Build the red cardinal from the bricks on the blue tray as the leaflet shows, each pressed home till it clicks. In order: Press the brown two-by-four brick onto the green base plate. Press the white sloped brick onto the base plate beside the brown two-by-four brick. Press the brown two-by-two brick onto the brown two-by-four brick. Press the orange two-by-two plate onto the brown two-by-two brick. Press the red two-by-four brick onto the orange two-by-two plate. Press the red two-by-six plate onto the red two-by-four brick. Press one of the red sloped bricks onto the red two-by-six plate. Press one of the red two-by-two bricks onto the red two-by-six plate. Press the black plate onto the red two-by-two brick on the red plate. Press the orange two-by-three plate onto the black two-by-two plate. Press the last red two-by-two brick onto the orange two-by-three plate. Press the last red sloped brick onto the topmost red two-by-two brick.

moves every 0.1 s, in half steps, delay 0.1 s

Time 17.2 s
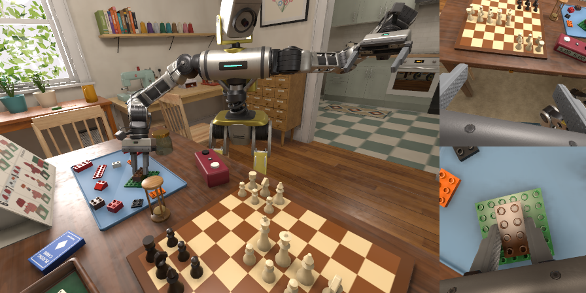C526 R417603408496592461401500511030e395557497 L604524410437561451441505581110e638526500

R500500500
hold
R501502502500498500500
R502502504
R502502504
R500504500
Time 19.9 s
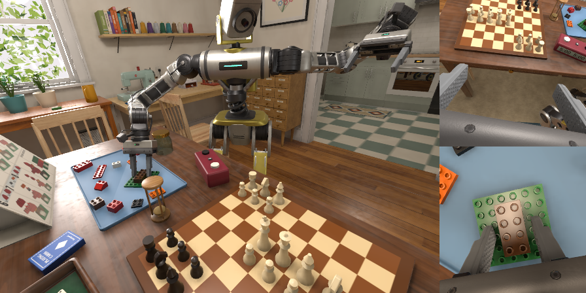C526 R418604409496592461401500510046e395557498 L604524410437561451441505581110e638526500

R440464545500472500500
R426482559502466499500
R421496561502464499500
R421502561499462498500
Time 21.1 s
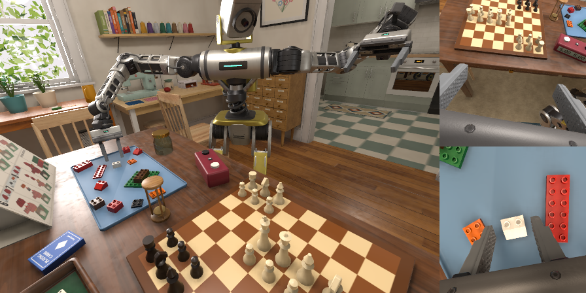C526 R381601437519592466412500452046e386513515 L604524410437561451441505581110e638526500

hold
hold
R500512500500498500500
R498524501
R498528501
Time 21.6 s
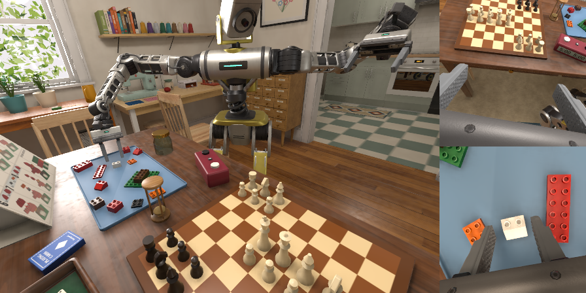C526 R381602437519592466413500451046e386514515 L604524410437561451441505581110e638526500

R500524500
R500514500
hold
hold
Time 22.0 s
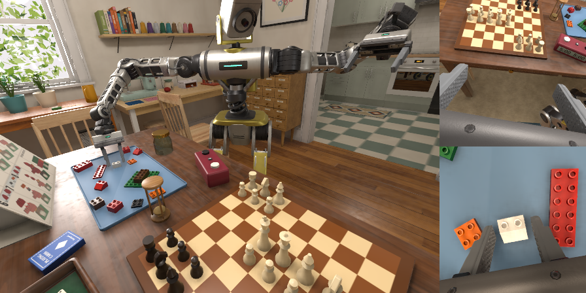C526 R381607437519592466413500451046e386519515 L604524410437561451441505581110e638526500

R500500500500500500460
R500500500500500500460
R500500500500500500465
hold
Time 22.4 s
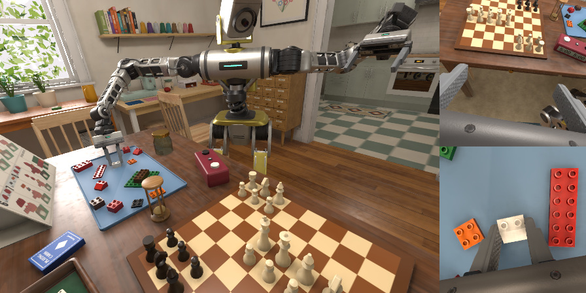C526 R380607437519592466413500451030e386519515 L604524410437561451441505581110e638526500

R500496500
R504478498500504500500
R507460496500510500500
R515462490500522500500
R522476487500532500500
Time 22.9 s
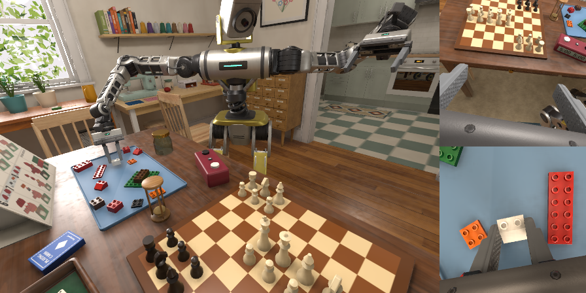C526 R381602437518592465411500454030e386514515 L604524410437561451441505581110e638526500

R525486483500536500500
R527490482500536500500
R527492482500536500500
R526494485499536498500
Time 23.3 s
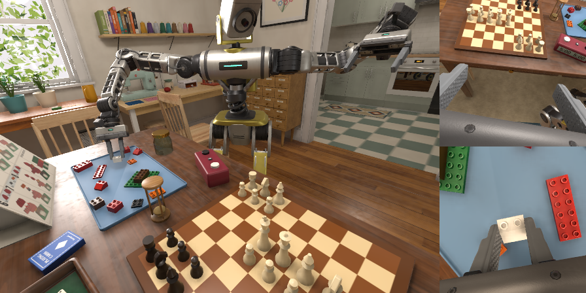C526 R386598433508592462402499478030e386508514 L604524410437561451441505581110e638526500

R526496485499536498500
R525496483500538500500
R527496482500538500500
R525496483500536500500
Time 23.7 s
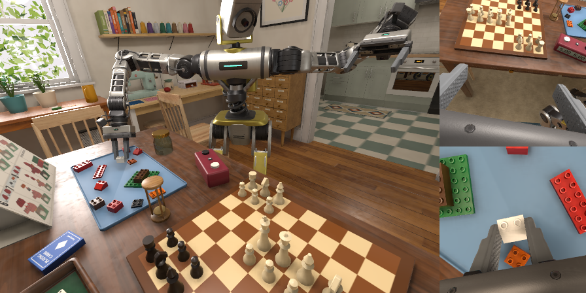C526 R392597430498592461400500505030e386511513 L604524410437561451441505581110e638526500

R523496484500536500500
R523496484500538500500e512618501
R525496483500538500500
R525498483500536500500
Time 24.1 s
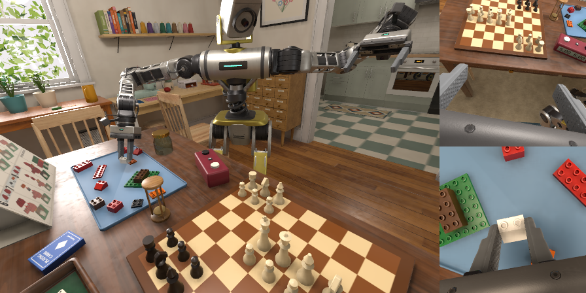C526 R398596426487592463405500533030e387533515 L604524410437561451441505581110e638526500

R525498483500536500500
R525498483500536500500
R525498483501536502500
R526498485501536502500
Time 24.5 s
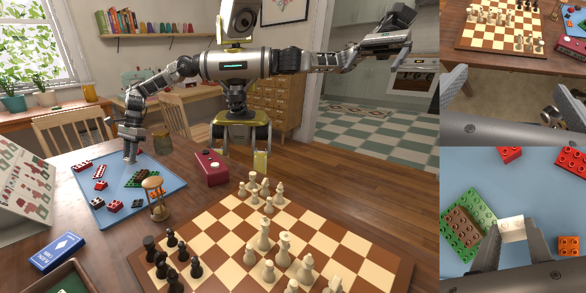C526 R403595422478592468418500557030e391550508 L604524410437561451441505581110e638526500

R526498485500536500500
R525498483500536500500e523532446
R525498483502536499500e517518445
R525498483502536499500e516510446
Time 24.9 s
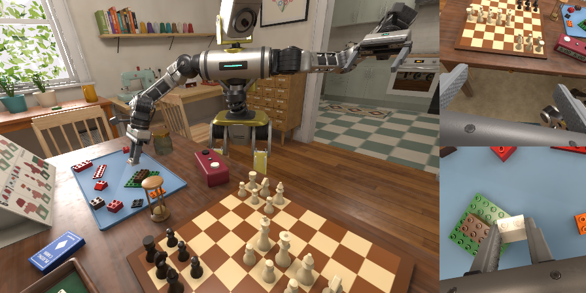C526 R409595419469592475437500578030e397560496 L604524410437561451441505581110e638526500

R526500485500536500500e516508447
R526500485500536500500e516506447
R525498483500536500500e519504448
R527498482500536500500e519500448
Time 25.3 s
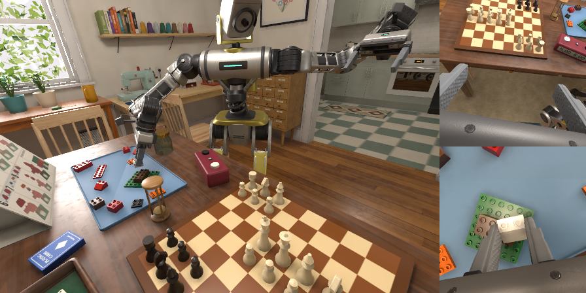C526 R415595415464592485461500592030e400562484 L604524410437561451441505581110e638526500

R527500482500536500500e518496451
R525502483500536500500e509480451
R526502485499536498500e502466450
R524504486499534498500e502466454
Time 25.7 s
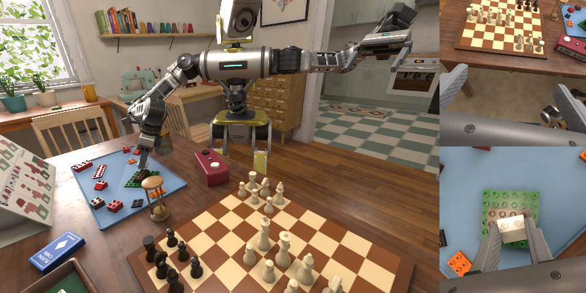C526 R421595411461592495488500599030e404560473 L604524410437561451441505581110e638526500

R521514488500528500500e507478465
R513522491500520500500e509488478
R507516496500510500500e504494489
R504506498
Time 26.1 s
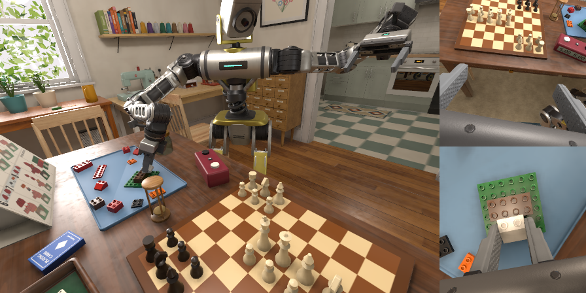C526 R425597409461592504509500600030e405555465 L604524410437561451441505581110e638526500

hold
R500500500
hold
R500506500
R502512499e497496499
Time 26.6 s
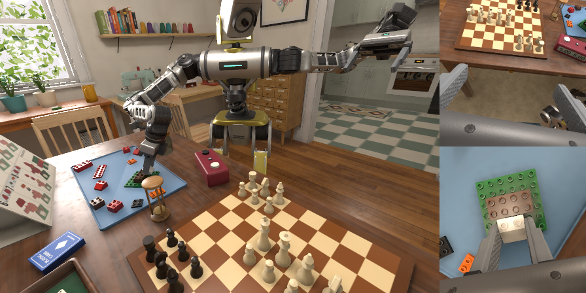C526 R425598408461592504510500599030e405555464 L604524410437561451441505581110e638526500

R502518499e497494499
R497518499e496492500
R498518501e496494500
R498514501e496494500
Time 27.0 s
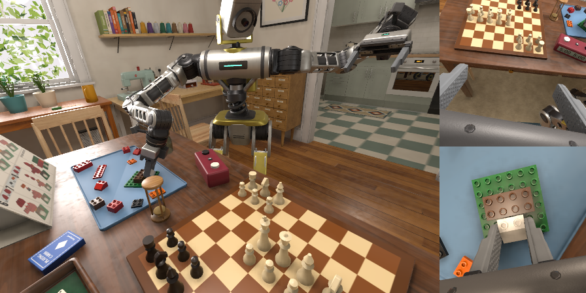C526 R425602408461592504510500599030e405554464 L604524410437561451441505581110e638526500

R498510501e496492500
R500510500e497492499
R500514500
R500518500499500498500
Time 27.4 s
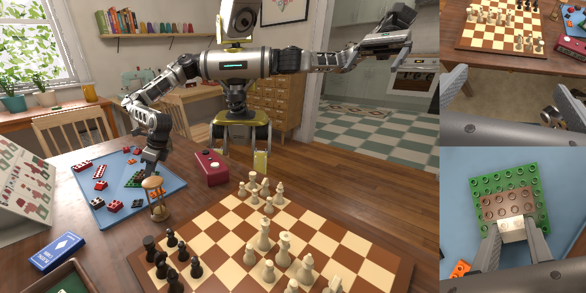C526 R425605408461592504510500599030e404552464 L604524410437561451441505581110e638526500

R500526500
R500530500500500496500
R500534500
R500532500
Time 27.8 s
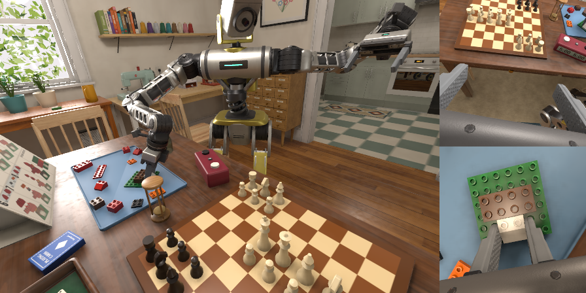C526 R425605408461592504510500599030e404552464 L605524411437561451441505581110e638526500

R500520500501500497500
R500508500e496494497
R500506500502500499500e496492497
hold
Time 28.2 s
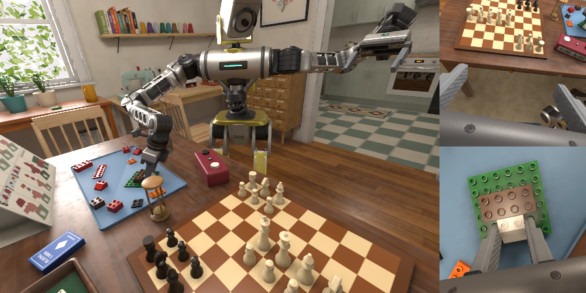C526 R425605408461592504510500599030e404552464 L604525410437561451441505581110e638526500

hold
hold
R500506500500500500516
hold
hold
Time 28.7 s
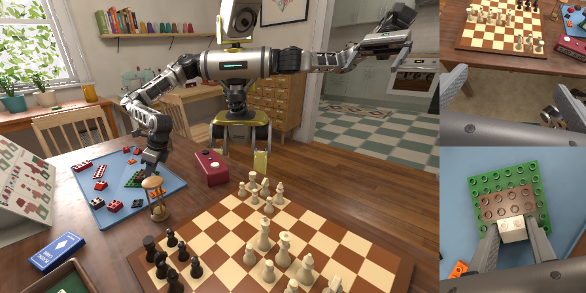C526 R425606408461592504510500599046e404551464 L604524410437561451441505581110e638526500

hold
R500500500
R500478500
R498454496500498500500e486464494
R485450483500486500500e483456493
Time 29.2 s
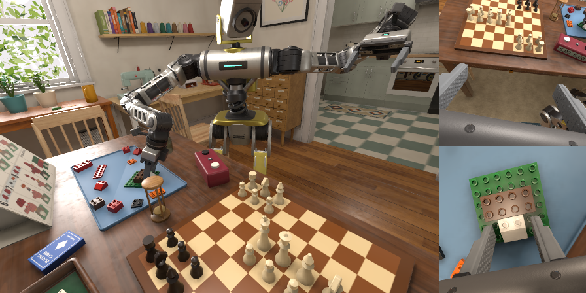C526 R425602408461592504510500599046e403551464 L604524410437561451441505581110e638526500

R469464468500472500500e486466498
R462480463501466502500
R460490459501464502500
R460498459500464500500
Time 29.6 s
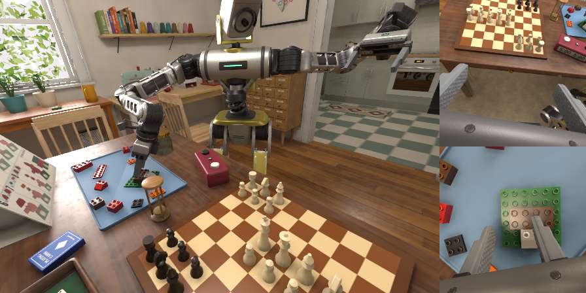C526 R419595401460592496489500599046e400543463 L604524410437561451441505581110e638526500

R460500459498464501500
R462500459498464501500
R462502459499464503500
R463504460499462503500
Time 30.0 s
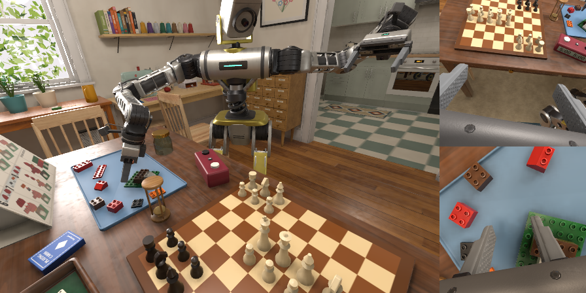C526 R410595392463592485463500593046e398540465 L604524410437561451441505581110e638526500

R461504461498462501500
R460504459498464501500
R460504459498464501500
R462506459498464501500
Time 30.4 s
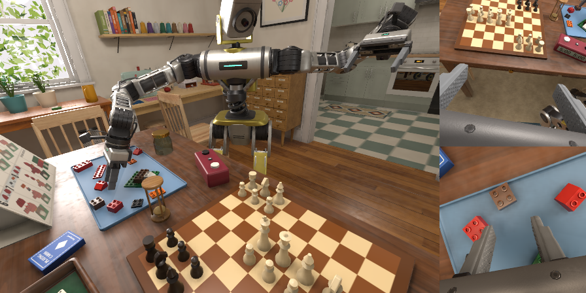C526 R401596384467591475439500579046e397539466 L604524410437561451441505581110e638526500

R463508460498466501500
R471518468498472501500
R480524478500480500500
R490518489500490500500
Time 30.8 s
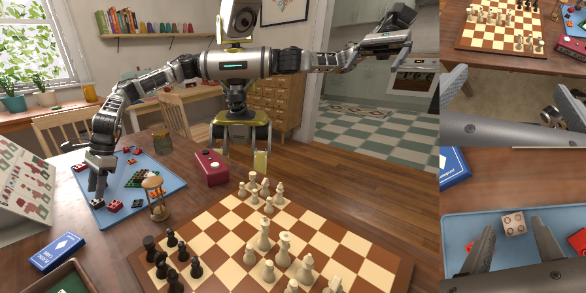C526 R394599376474591467422500563046e398539465 L604524410437561451441505581110e638526500

hold
hold
hold
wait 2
R501512502500498500500
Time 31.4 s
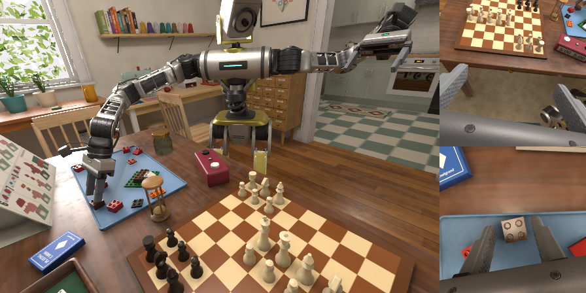C526 R393601375474591466420500561046e398540464 L604524410437561451441505581110e638526500

R502524504
R501528502
R500524500
R500514500
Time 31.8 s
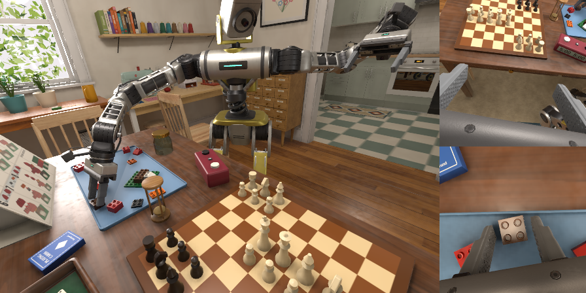C526 R393605375475591466420500560046e399541464 L604524410437561451441505581110e638526500

hold
hold
R500500500500500500460
R500500500500500500460
R500500500500500500460
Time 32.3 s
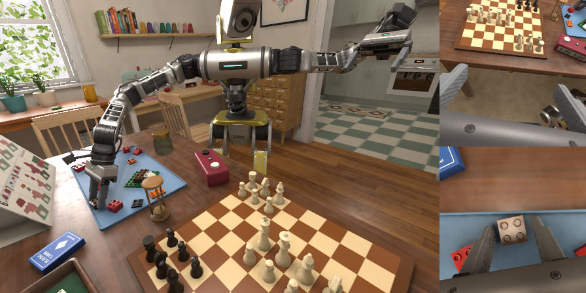C526 R393607375475591466420500560042e399542464 L604524410437561451441505581110e638526500

R500500500500500500490
R500498500500498500490
R503482505500496500490
R510466515500494500500
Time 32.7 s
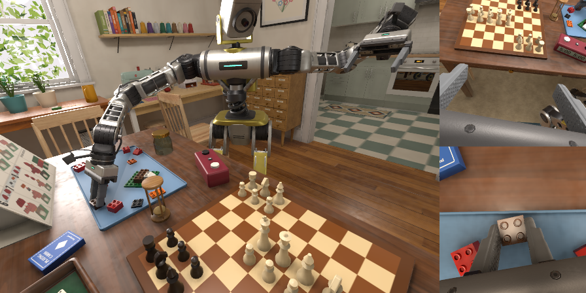C526 R393606376475591466419500559030e399542464 L604524410437561451441505581110e638526500

R527464536500484500500
R543472557500474500500
R549478567500470500500
R551482568502468499500
